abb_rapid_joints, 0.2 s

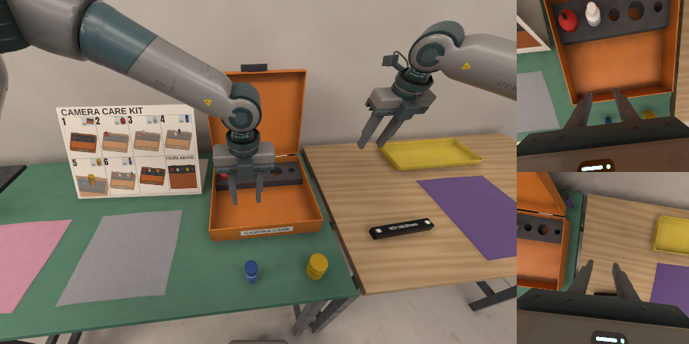R joints 103 55 -90 105 -88 90 -135, 628 -328 209, 20 2 -98, 10 -99 0, 47. L joints 122 15 -121 117 -70 59 -86, 488 30 130, 1 0 -100, 10 -99 0, 51. Torso joints 632. Base. Head 0 44. Camera 138 -1 561, 72 0 -69, 0 -100 0
T_ROB_R: MoveAbsJ [103.2,54.5,-90.0,104.8,-88.0,90.4,-135.4], vmax, fine, tool0;
T_ROB_R: g_MoveTo 46.6;
T_ROB_L: MoveAbsJ [121.6,15.0,-120.8,116.9,-70.0,59.2,-86.1], vmax, fine, tool0;
T_ROB_L: g_MoveTo 50.6;
Set_torso [631.7];
Set_base [0.0,0.0,0.0];
Set_head [0.0,43.6];

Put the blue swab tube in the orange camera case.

T_ROB_L: MoveAbsJ [123.9,12.7,-120.3,127.0,-72.7,55.0,-74.4], vmax, fine, tool0;
Set_base [0.1,0.0,0.0];
Set_head [-0.2,43.4];
